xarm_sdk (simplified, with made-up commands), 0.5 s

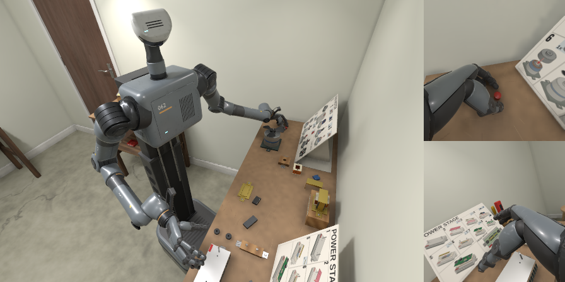R 463 -241 211, 77 50 -39, 61 -76 22, 96, tips 17 -13 122, 29 106 123, 6 107 125, -18 107 121. L 258 775 13, 64 2 -76, 22 -96 16, 19, tips 17 -22 124, 26 -70 125, 6 -44 75, -13 -40 67. Base. Camera 746 -434 897, -56 55 -62, 74 67 -7
right.set_servo_cartesian([462.7, -240.7, 210.7, 150.5, -63.3, 65.3])
right.set_gripper_position(850)
right.move_thumb(16.8, -12.7, 121.9)
right.move_index(29.1, 106.0, 123.5)
right.move_middle(5.6, 107.0, 124.6)
right.move_ring(-18.0, 106.8, 121.1)
left.set_servo_cartesian([258.0, 774.5, 13.2, 168.5, -38.8, 20.0])
left.set_gripper_position(169)
left.move_thumb(16.9, -21.7, 123.8)
left.move_index(25.7, -70.4, 124.5)
left.move_middle(5.6, -44.1, 75.1)
left.move_ring(-13.1, -40.3, 66.7)
base.move(0.0, 0.0, 0.0)

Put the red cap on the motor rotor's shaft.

right.set_servo_cartesian([462.9, -240.1, 210.7, 150.5, -63.3, 65.4])
right.move_index(29.1, 105.9, 123.5)
left.set_servo_cartesian([257.5, 774.2, 10.4, 168.3, -38.7, 20.1])
left.set_gripper_position(80)
left.move_thumb(16.9, -30.6, 123.8)
left.move_index(24.6, -62.3, 125.0)
left.move_middle(5.6, -43.6, 75.0)
left.move_ring(-13.1, -40.3, 67.2)
